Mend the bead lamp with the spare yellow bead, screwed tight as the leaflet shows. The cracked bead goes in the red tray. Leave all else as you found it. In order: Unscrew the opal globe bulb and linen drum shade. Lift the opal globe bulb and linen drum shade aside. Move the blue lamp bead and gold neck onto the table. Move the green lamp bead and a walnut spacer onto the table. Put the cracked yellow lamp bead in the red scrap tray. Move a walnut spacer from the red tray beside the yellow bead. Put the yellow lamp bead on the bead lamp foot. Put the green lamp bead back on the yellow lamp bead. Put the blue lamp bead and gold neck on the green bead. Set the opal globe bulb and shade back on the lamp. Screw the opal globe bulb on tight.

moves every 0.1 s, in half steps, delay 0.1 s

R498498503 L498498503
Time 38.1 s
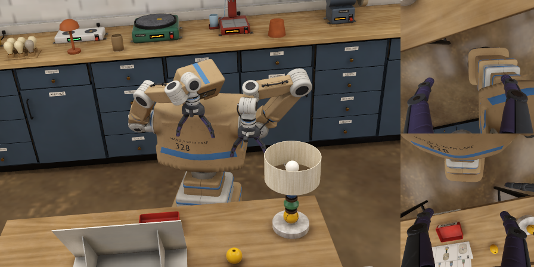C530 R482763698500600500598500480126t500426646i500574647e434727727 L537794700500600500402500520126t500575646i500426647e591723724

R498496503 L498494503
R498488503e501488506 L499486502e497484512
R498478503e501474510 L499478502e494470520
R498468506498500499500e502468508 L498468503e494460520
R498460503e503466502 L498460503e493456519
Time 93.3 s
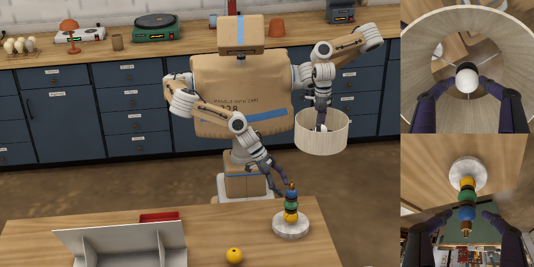C530 R564786629552583479537500593053t500465646i500534647e479706656 L604749671500600500539500592041t500528646i500471647e650672702

R520506493500500498500t500504500i500495500
R514504495t500504500i500495500
R506500500t500504500i500495500
Rt500504500i500495500
Rt500504500i500501500
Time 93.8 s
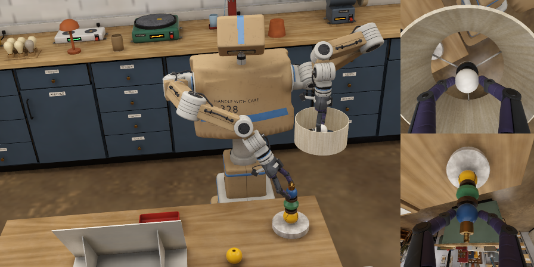C530 R568788627552583479537500593041t500471646i500528647e482708656 L604749671500600500539500592041t500528646i500471647e649671702

Rt500504499i500493498
R498496502t500508498i500486496
R498484502t500512496i500478493
R498468502i500480494
R496446502t500514496i500480494
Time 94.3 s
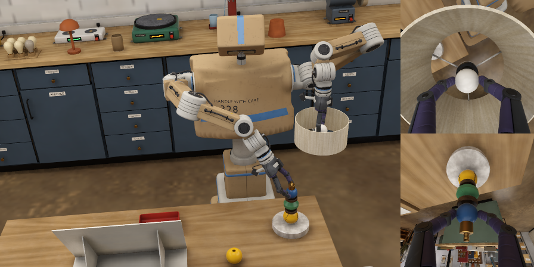C530 R568787627553583479537500593037t500472646i500526646e482707656 L604749671500600500539500592041t500528646i500471647e649672702

R498428502
R498420502
R496426500
R485448489
R473474475
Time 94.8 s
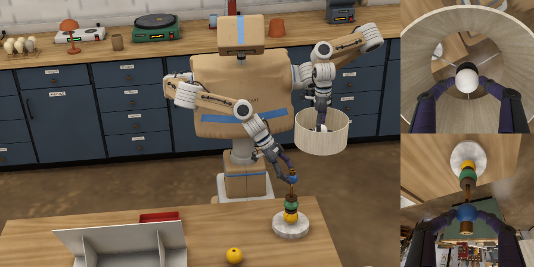C530 R568770627553582479537500593036t500473646i500526646e480697659 L604749671500600500539500592041t500528646i500471647e650672702

R462508460500502500500
R453538450500506500500
R453560452500508500500e481540485
R454570456498510500500e483546485
R460576462498510500500e489552487
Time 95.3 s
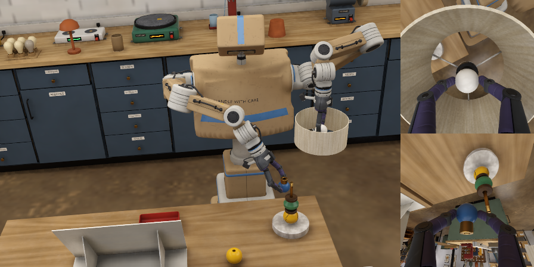C530 R558775615552583478541500591036t500473646i500526646e474701656 L604749671500600500539500592041t500528646i500471647e649672702

R464580466500508498500e491558488
R468580470500508498500e495560490
R470584472498510500500e504562496
R473586475498510500500e510564497
R477590479500508500500
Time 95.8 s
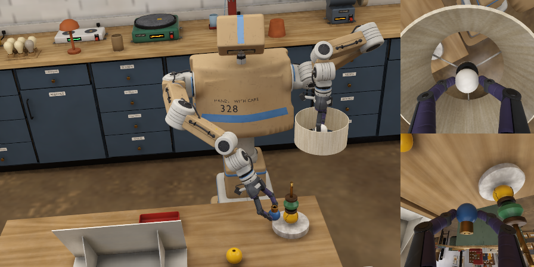C530 R549798605550583473548500588036t500473646i500526646e472716653 L604749671500600500539500592041t500528646i500471647e650671702

R481582485498506500500
R485576491498504500500
R492562496
R498542502
R498526504
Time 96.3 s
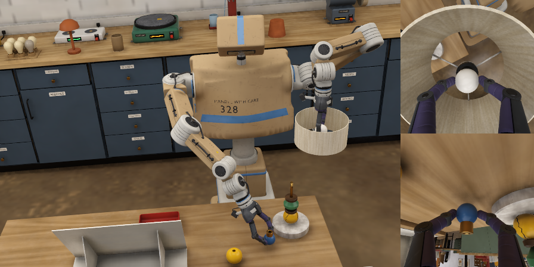C530 R545822601548583471552500585036t500473646i500526646e477735656 L604749671500600500539500592041t500528646i500471647e650672702

R498516502t500510498i500485496 Lt500484495
R498506502t500503499i500495499
Rt500499500i500501500
Rt500497500i500503500
Rt500495500i500505500
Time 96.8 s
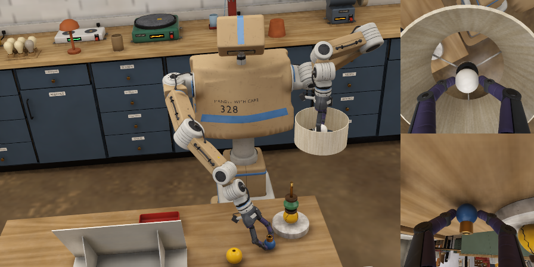C530 R545825601548583471552500585039t500471646i500527646e478737656 L604749671500600500539500592041t500528646i500471647e650672702

Rt500492500i500509500
hold
Rt500497500i500505500
hold
hold
R492490504
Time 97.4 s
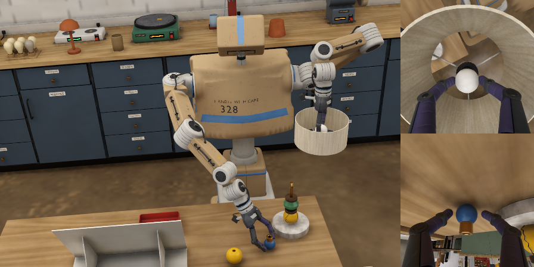C530 R545826601548583471552500585055t500464646i500535646e478737656 L604749671500600500539500592041t500528646i500471647e650672702

R488480509
R479466515
R473452521t500494500i500506500
R476438533500496500500t500493500i500507500
R485426547500492500500e456432492
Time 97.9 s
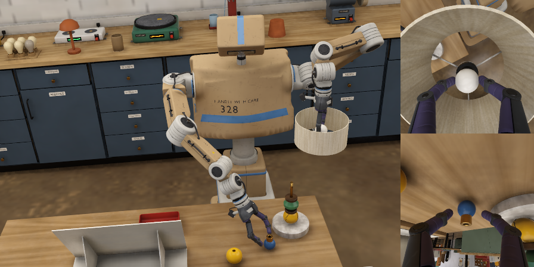C530 R541819603548583470552500585056t500463646i500536646e470730654 L604749671500600500539500592041t500528646i500471647e650672702

R505430562502490500500 L498496504
R526440571502486500500
R542450572502486500500
R554456573502486500500
R560468565500486500500
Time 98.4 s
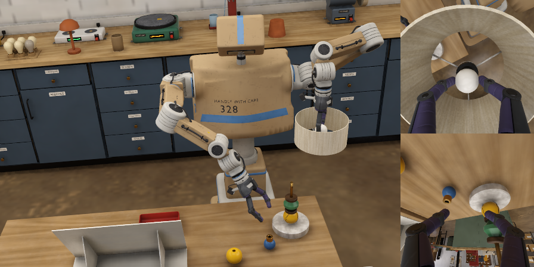C530 R545802620551582475544500590068t500457646i500542646e464716653 L604749671500600500539500592041t500528646i500471647e650672702

R559478553500490500500
R546490532
R531498510e530502504
R512500501e520500503
R502498500500498500500
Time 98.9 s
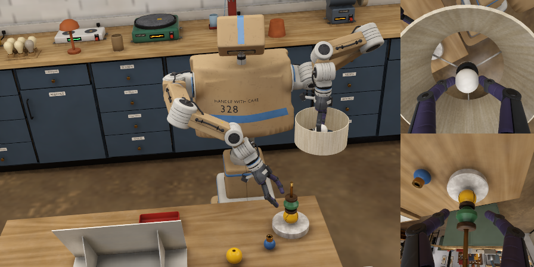C530 R559798631552583479538500593068t500457646i500542646e474713654 L604749671500600500539500592041t500528646i500471647e650672702

hold
hold
hold
R512502497
R524508491t500505500i500495500
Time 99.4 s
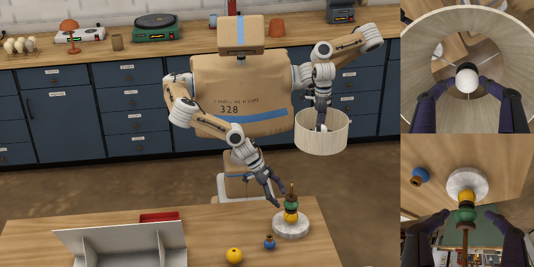C530 R561798630552583479537500593068t500457646i500542646e476714654 L604749671500600500539500592041t500528646i500471647e650672702

R527508488
R527508488t500505500i500495500
R524506493t500505500i500495500
R518504495500502498500t500505500i500495500
Rt500505500i500495500
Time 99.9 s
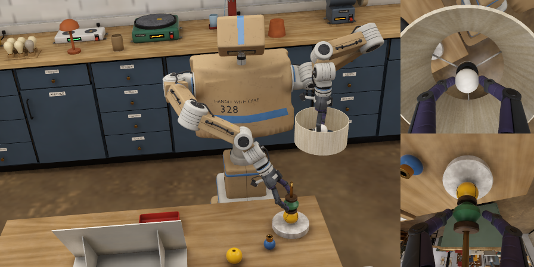C530 R568801627552583479537500593054t500465646i500536646e483718656 L604749671500600500539500592041t500528646i500471647e650672702

R500498502t500501500i500495500
Rt500502500i500497500
Rt500507499i500489498
R498496502t500513497i500482496
R498486502t500514497i500480495
R498472502t500515497i500479495
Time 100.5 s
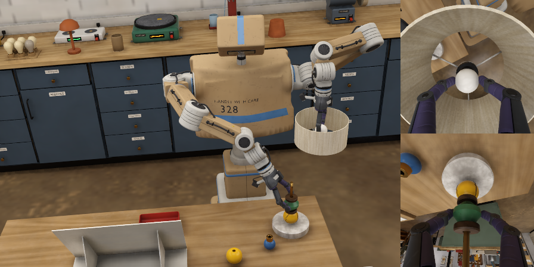C530 R568801627553582479537500593049t500467646i500533646e483717656 L604749671500600500539500592041t500528646i500471647e650672702

R498452502
R498434502
R498424502
R498422502e496446508
R498424502
